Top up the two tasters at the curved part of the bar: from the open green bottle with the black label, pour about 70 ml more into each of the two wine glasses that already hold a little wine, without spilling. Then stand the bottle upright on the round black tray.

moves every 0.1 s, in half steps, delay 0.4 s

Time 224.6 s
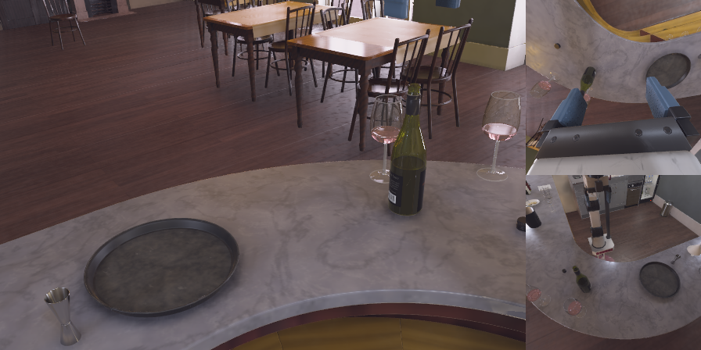C528 R555540438500600500414500448094e618532301

hold
R503506503501500502500
R507514508504498505500
R512532519509496510500
R520552532515494516500
R529570541519492521500
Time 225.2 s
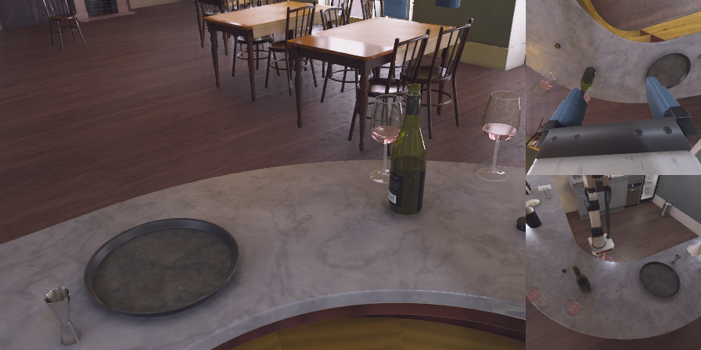C528 R556541438500600500414500448094e618532300

R535580548522490525500
R537586552525490526500
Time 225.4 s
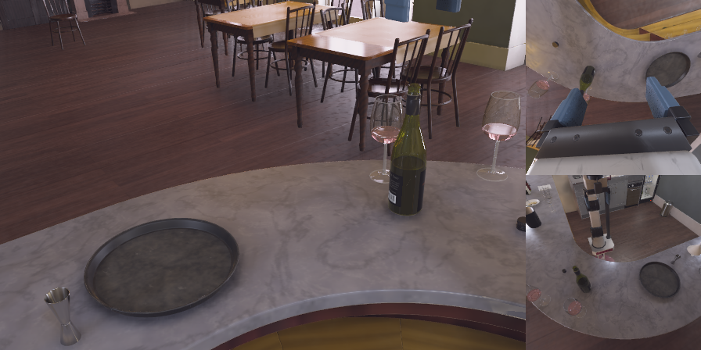C528 R557544440496600503415498447094e619532299

R535588554527490527500
R535588554527490527500
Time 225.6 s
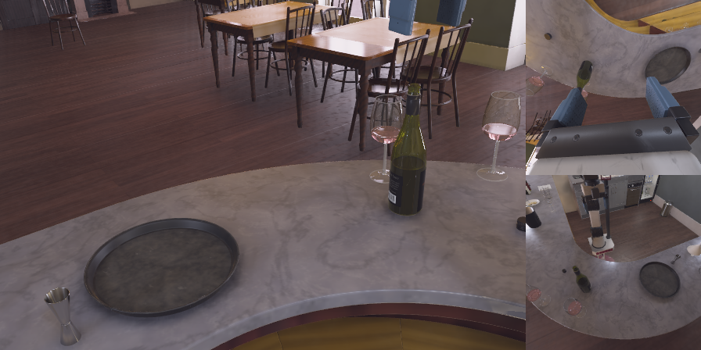C528 R560551444488599509417496445094e620533296

R535590554527492527500
R537590552527492525500
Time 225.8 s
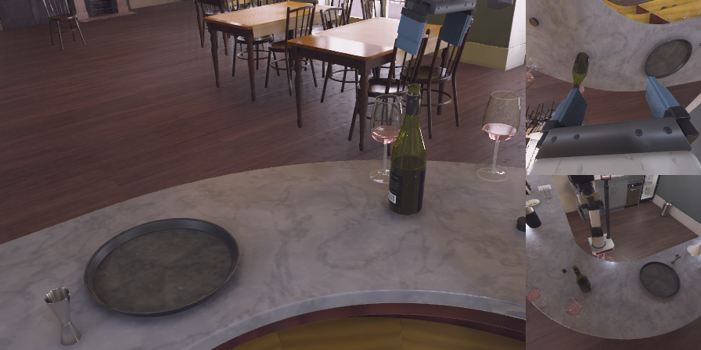C528 R563560449479596517420493441094e621533293

R537588552528492525500
R535590554528494525500
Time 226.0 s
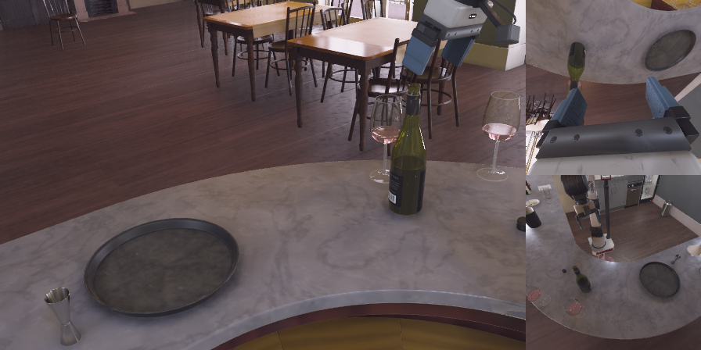C528 R567569455468591525423491437094e620534291

R533588553528496525500
R533590553526496523500
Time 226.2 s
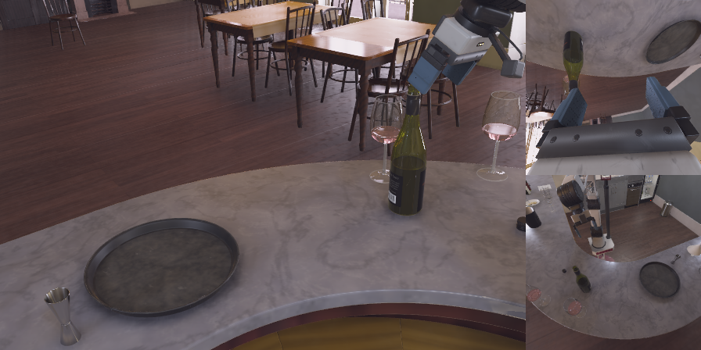C528 R571579461459585533426489434094e620534291

R533588553525496522500
R533590555527498521500
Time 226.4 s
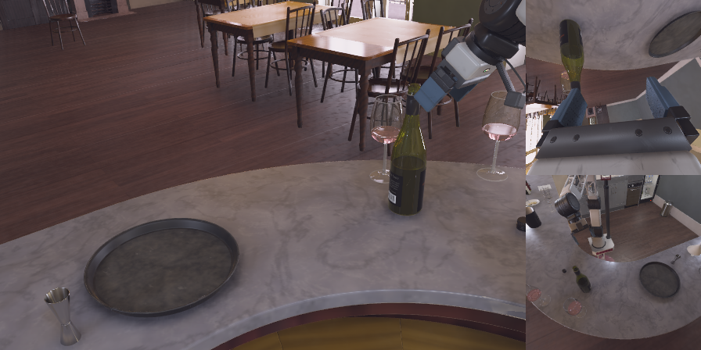C528 R575588466450577540429490431094e619535292

R531588553527500521500
R531590553527500519500
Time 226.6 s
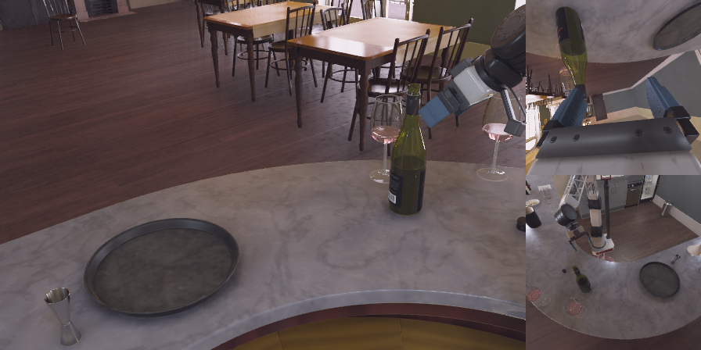C528 R578598472443568546431490429094e618536295

R530590551529502518500
R527584548527502519500
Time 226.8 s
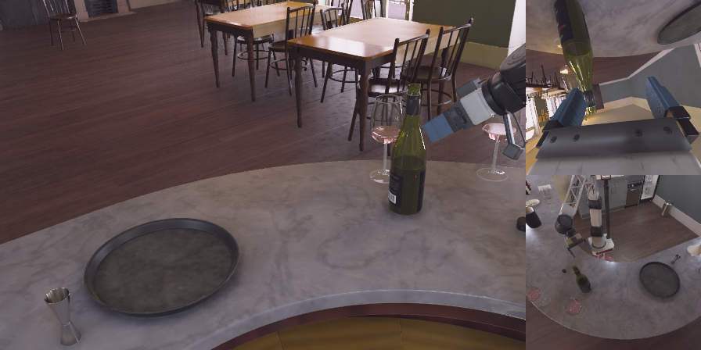C528 R582607478438559551432492427094e618537301

R525574542524504516500
R518556532521502513500
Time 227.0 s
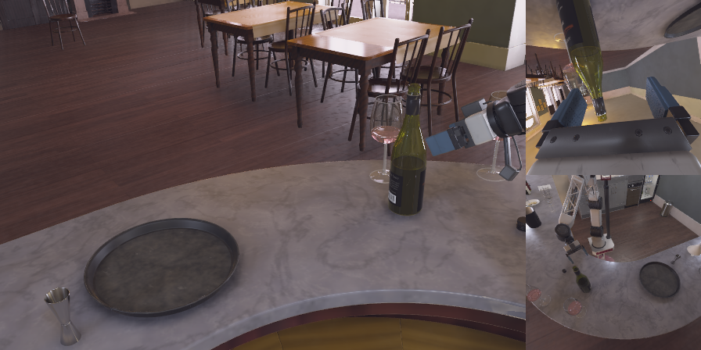C528 R585617483434549556433494426094e618540308

R511536522513502509500
R506518513507502504500
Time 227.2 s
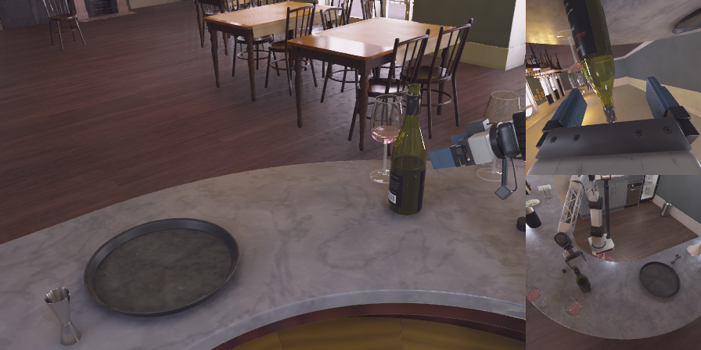C528 R588626489431539561432497426094e618543315

hold
hold
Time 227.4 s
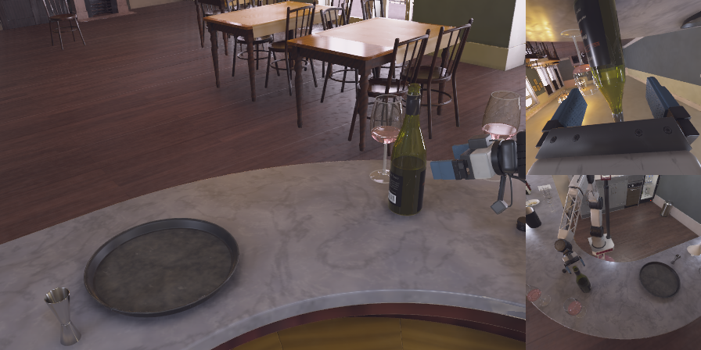C528 R590632492430531565432499427094e619546321

hold
hold
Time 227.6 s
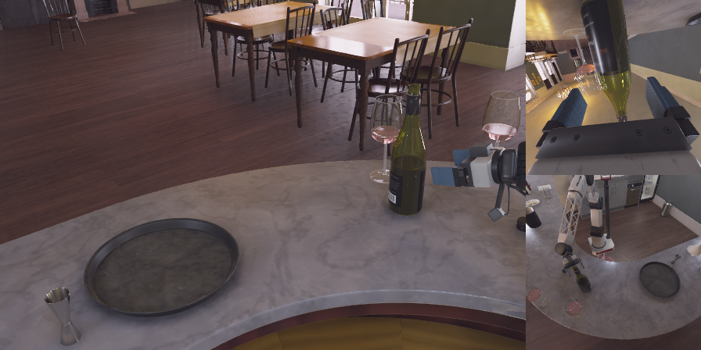C528 R591635494430528566431500427094e619547323

R495506504
R488512510
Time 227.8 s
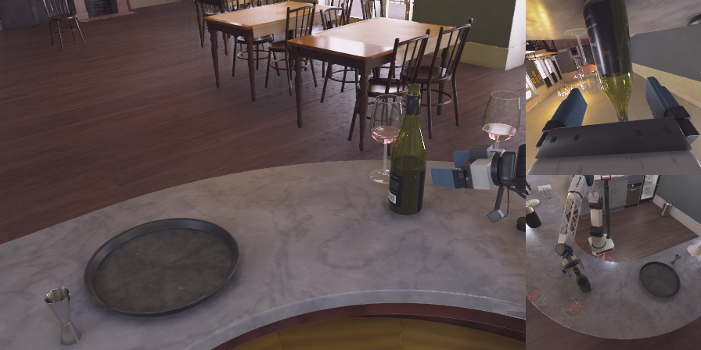C528 R591635494430527566431500427094e619547323

R477524520
R467530529
R457532538
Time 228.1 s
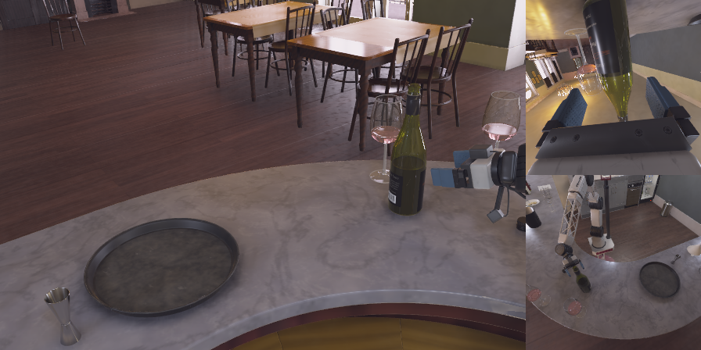C528 R591635494430527566431500427094e619547323

R454526541
R459520538
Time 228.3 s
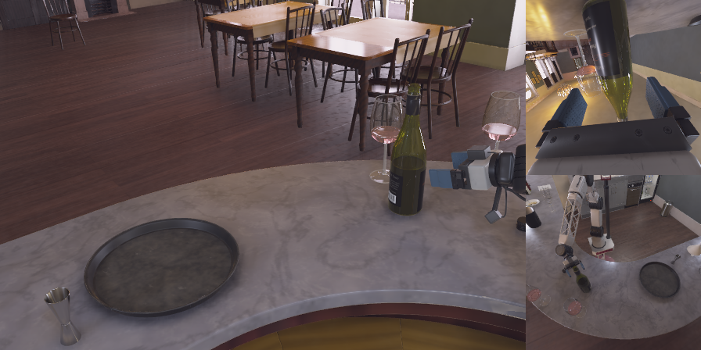C528 R589636495430528566431500427094e619548326

R462512533
R471506528
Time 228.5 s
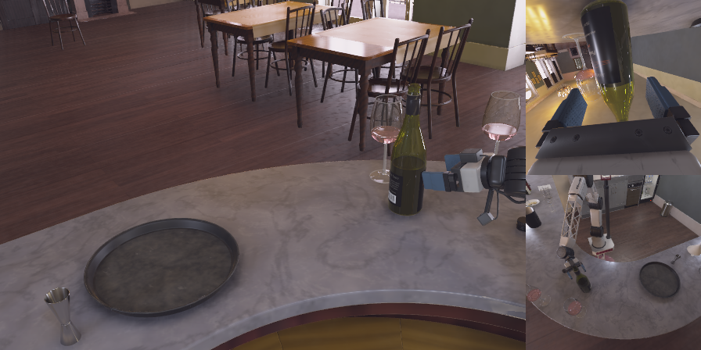C528 R585640499430528566431500427094e618550331

R477504522
R484502515
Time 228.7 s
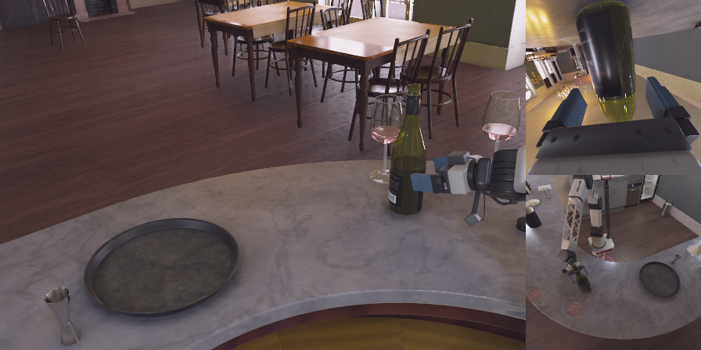C528 R580643503430528566431500427094e617551336

R490500509e498496513
R495500506
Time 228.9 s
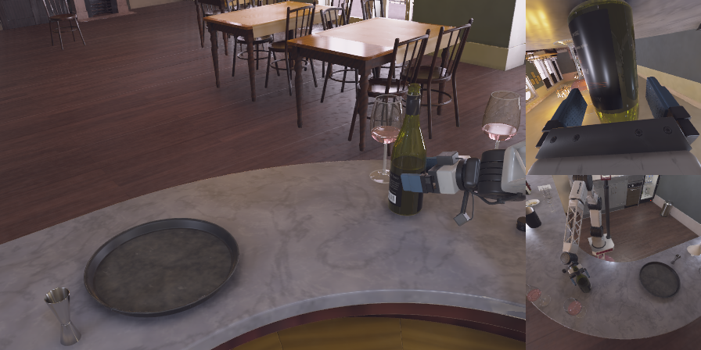C528 R576644507430528566431500427094e616552339

hold
R500500500
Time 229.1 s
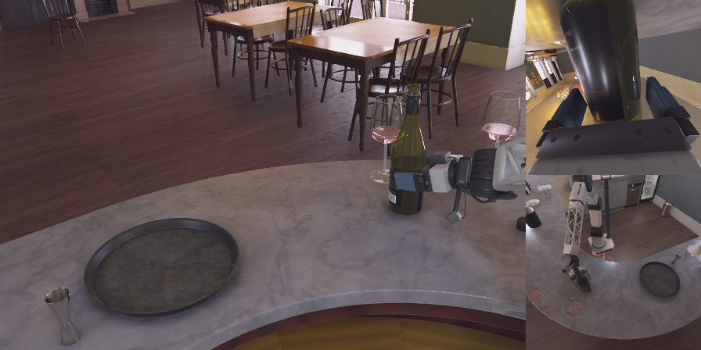C528 R574644509430528566431500427094e616552341

R499500498500500500460
R500500500500500500460
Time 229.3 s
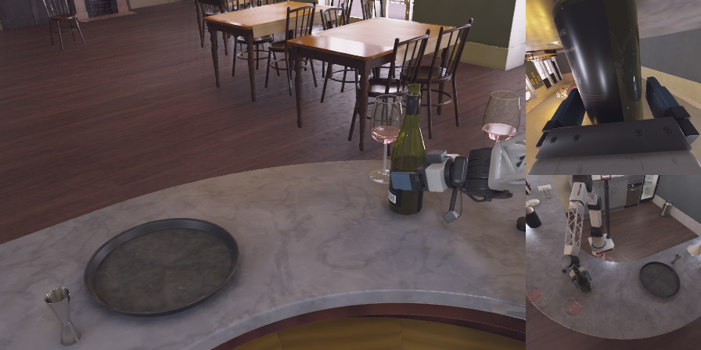C528 R573644510430528566431500427094e616552342

R500500500500500500460
hold
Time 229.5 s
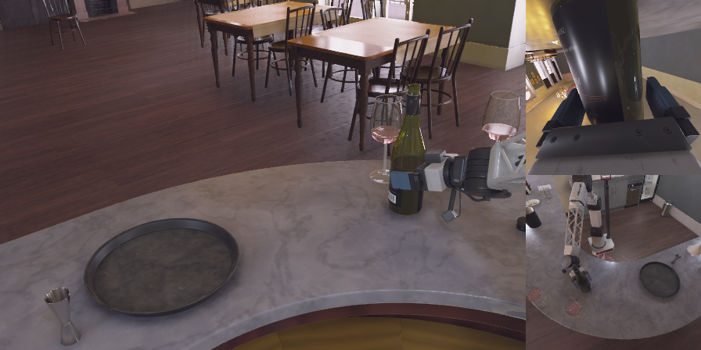C528 R573644510430528566431500427094e616552342

R500500500500500500460
R500500500500500500490
R500498500500500500490
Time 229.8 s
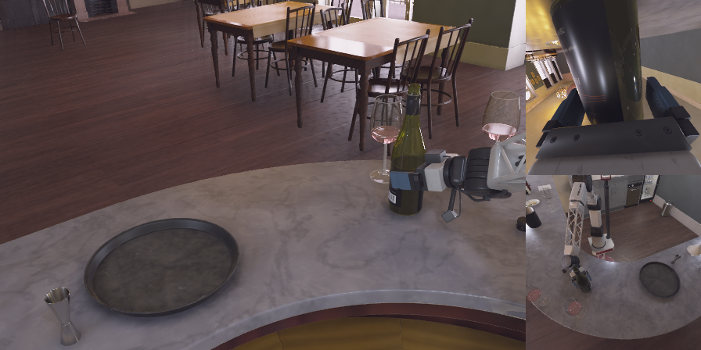C528 R573644510430528566431500427084e616552342

R500490500500500500490
R500478500
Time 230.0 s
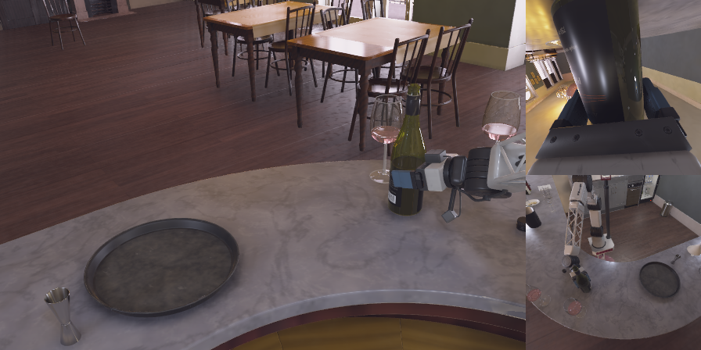C528 R573644510430528566431500427079e616552342

R500456500
R502444499
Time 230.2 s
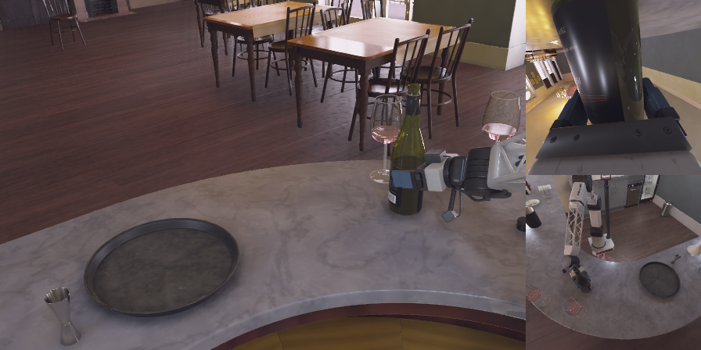C528 R573644510430528566431500427079e616552342

R502446499
R502462499
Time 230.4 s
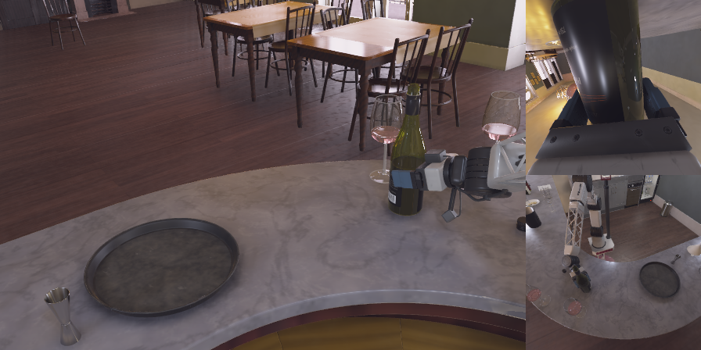C528 R573643510430528566431500427079e616551341

R500478500
hold
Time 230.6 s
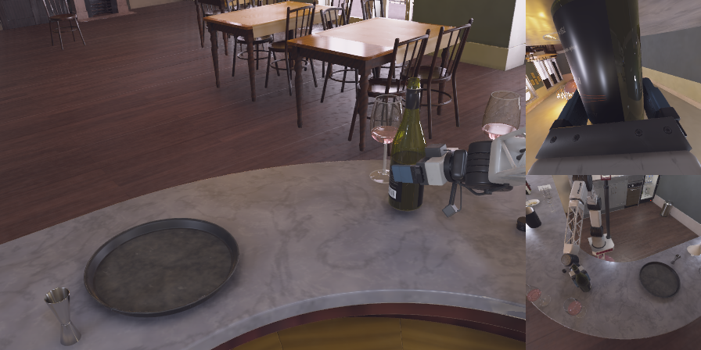C528 R573637510430528566431500427079e616550339

hold
hold
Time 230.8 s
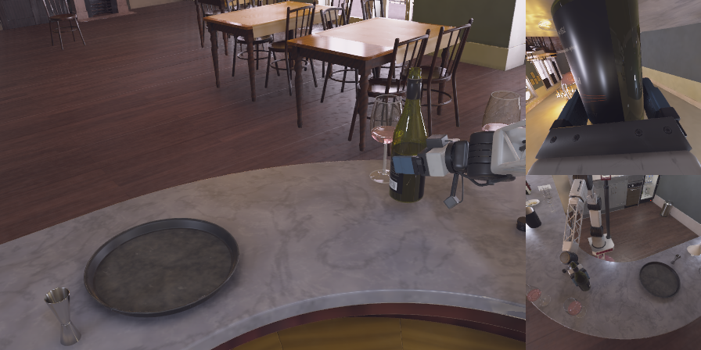C528 R573634510430528566431500427079e616549337

R504494499499500504500
R506492500496500507500
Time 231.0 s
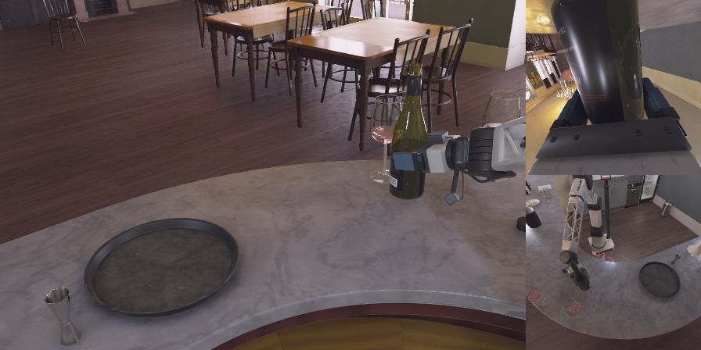C528 R573633510430528566431500427079e616549337

R509490501491502511500
R514488504488504516500
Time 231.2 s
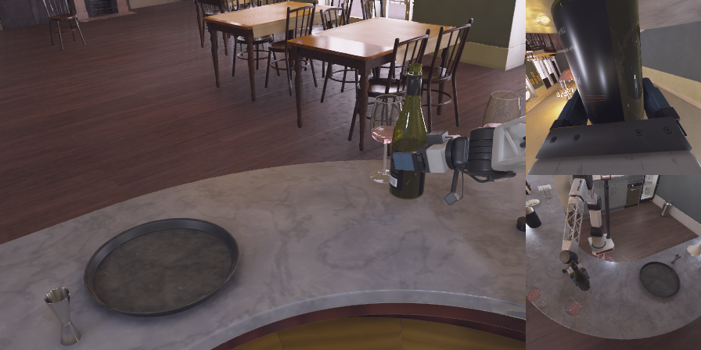C528 R573633510430528566431500427079e616549337

R518486505484504522500
R520484504480504525500
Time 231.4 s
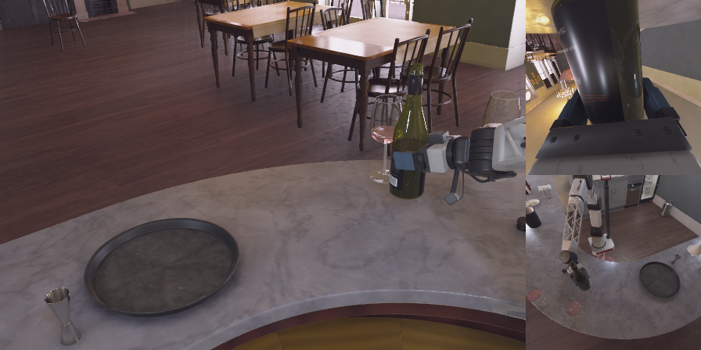C528 R574632510430527566431497427079e616549337

R520480504479506527500
R523480508479506527500
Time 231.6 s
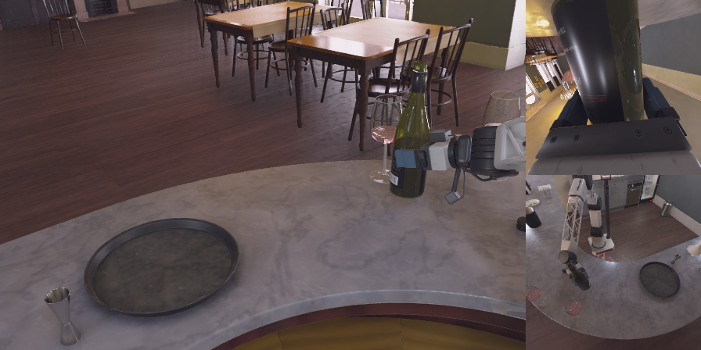C528 R575631510429526565431490429079e616548338

R523482508479506527500
R523482508479506527500
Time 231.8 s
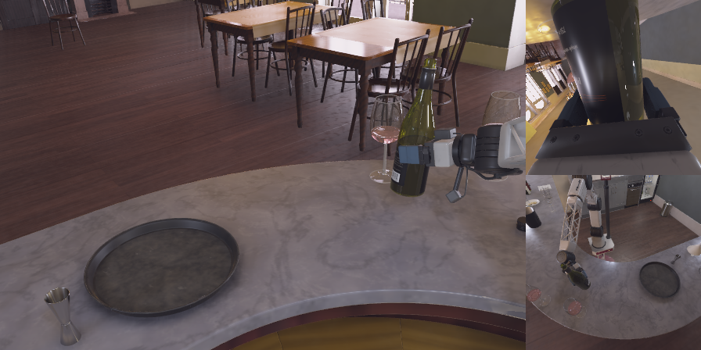C528 R577630511428525564431478431079e617548339

R523480506477504528500
R525480505477504528500
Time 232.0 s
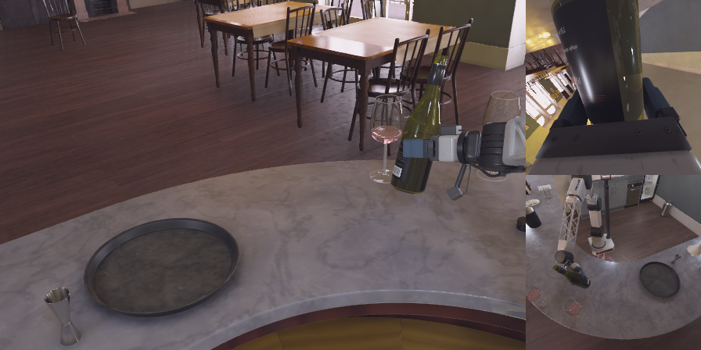C528 R580628511427523564432465435079e617548339

R525482507479506527500
R523480508479506527500
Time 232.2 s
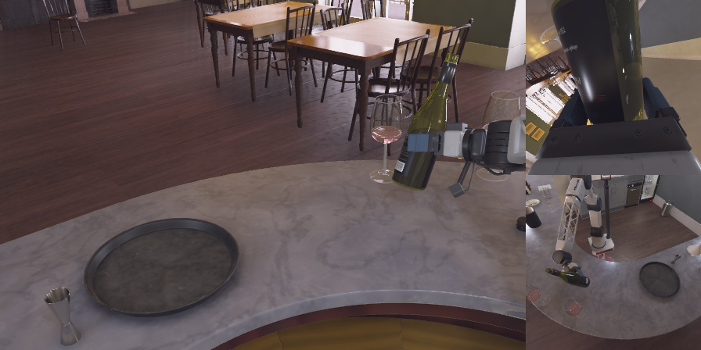C528 R582627512426521564435453440079e618547340

R521480506477504528500
R523480506477504528500
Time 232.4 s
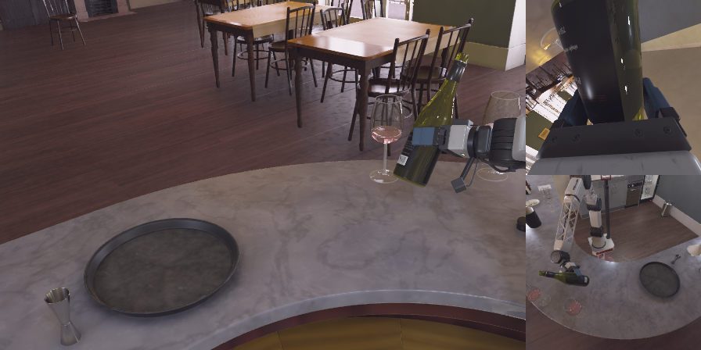C528 R584625513425519563440441446079e619547341

R525482507479504527500
R525482507479506527500
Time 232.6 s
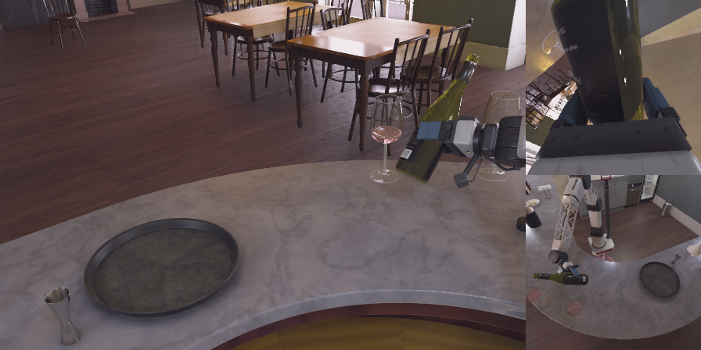C528 R587624514424516563445431452079e619547342

R523482508477506528500
R521482506478504525500
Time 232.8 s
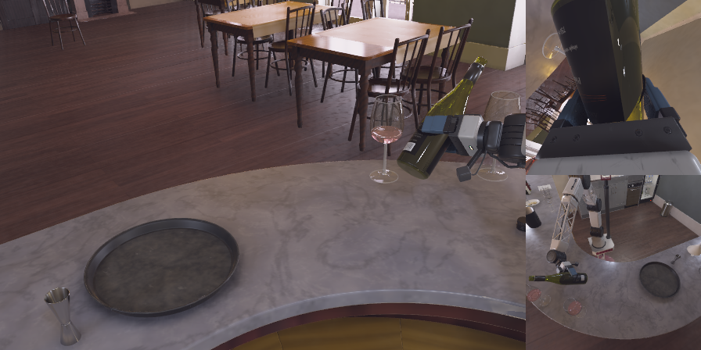C528 R589622514424514563452422460079e620546342

R521484506482504522500
R516484505487504519500
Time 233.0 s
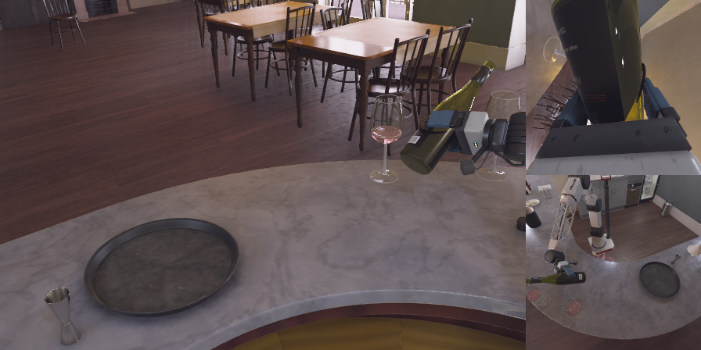C528 R592621515424512564460415467079e621546343

R511488503491502513500
R506492500494500508500
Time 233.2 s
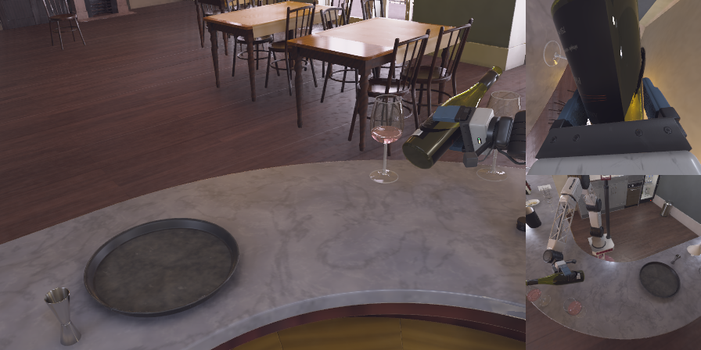C528 R594619516424510564468408476079e621546343

R502494501497500505500
R500496500
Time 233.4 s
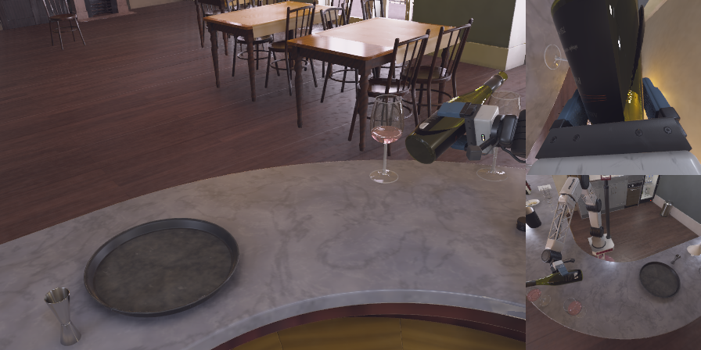C528 R596618516424508564474405482079e622546344

hold
hold
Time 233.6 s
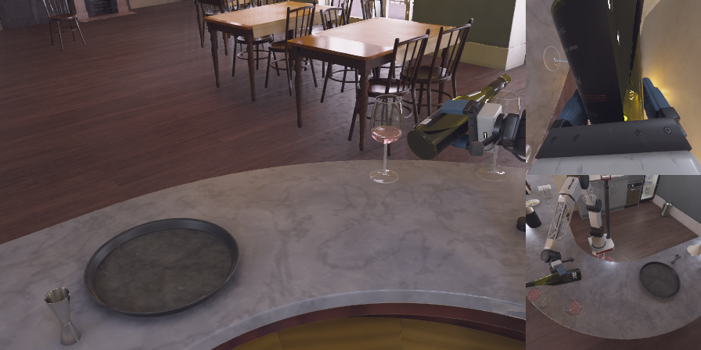C528 R597617516424508564477404484079e622546344

hold
R500494500499500502500
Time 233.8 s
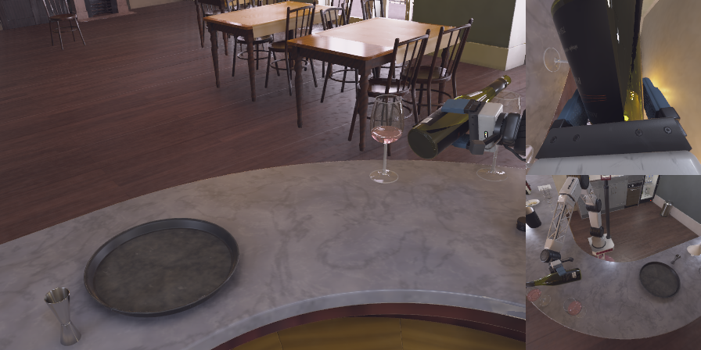C528 R597617517424507564478404484079e622546344

R498490501497500505500
R498486499496500507500
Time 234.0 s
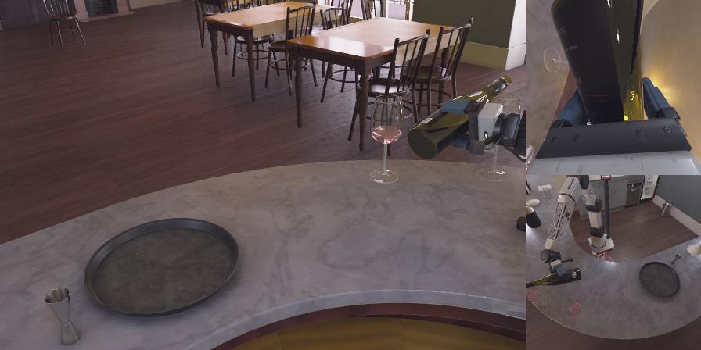C528 R597617516424507564478404484079e622546344

R497484497495500510500
R497484497495500510500
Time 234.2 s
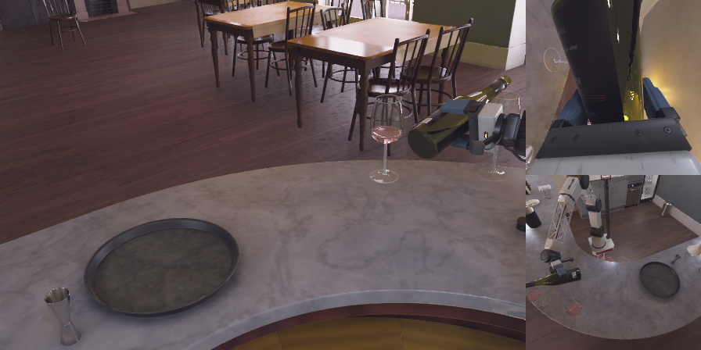C528 R597617516424507564478404485079e622546344

R498484499495500510500
R499482498495500510500
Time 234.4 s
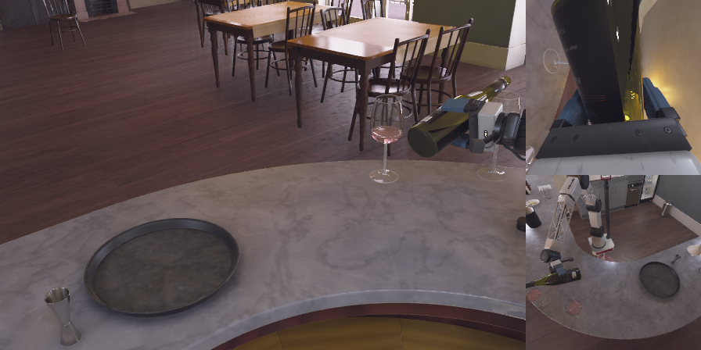C528 R597616516424506564480403487079e622545344

R499482498495500510500
R499482498496500507500
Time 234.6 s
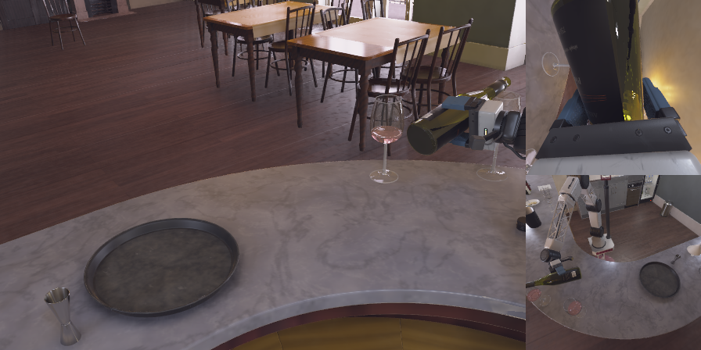C528 R596615516423505564484402489079e622545343

R498484501496500507500
R500484500
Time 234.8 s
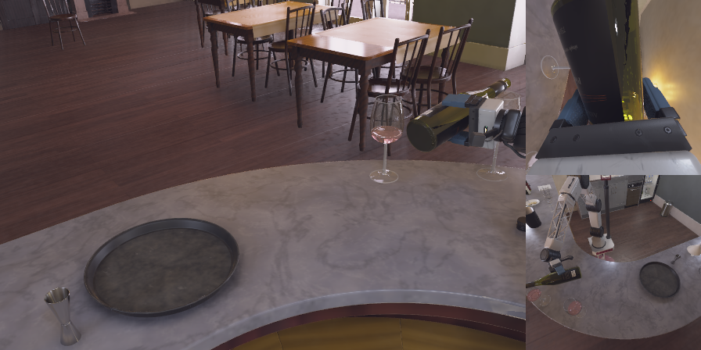C528 R596613516423504564487401491079e622545343

R500488500497500505500
R500488500497500505500
